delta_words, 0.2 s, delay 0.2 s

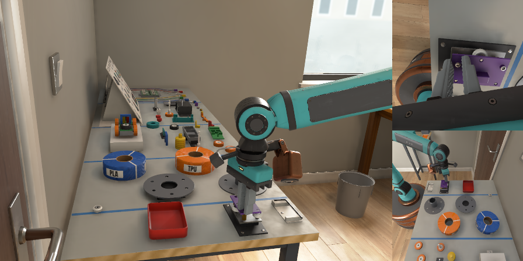R 136 436 715, 0 100 0, -51 0 86, 14. Base. Camera 494, 1 32 95, 100 -4 0

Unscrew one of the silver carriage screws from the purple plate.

R right 0 cw 20
